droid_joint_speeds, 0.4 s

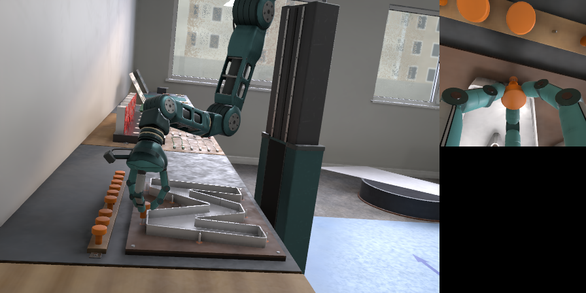R joints -29 10 95 20 -72 148, 427 228 67, -1 -1 -100, -51 -86 1, 24, tips 0 -19 151, 19 11 152, -17 10 152. Torso joints 808. Base. Camera 673 1214 422, -39 -90 -19, -92 38 11

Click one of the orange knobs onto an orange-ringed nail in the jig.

[0.00, -0.01, -0.18, 0.02, 0.18, -0.07, 0.78, 0.000, 0.000, 0.000, 0.000, 0.000, 0.000, 0.000, 0.000, 0.000, 0.000, 0.000, 0.000, 0.000]
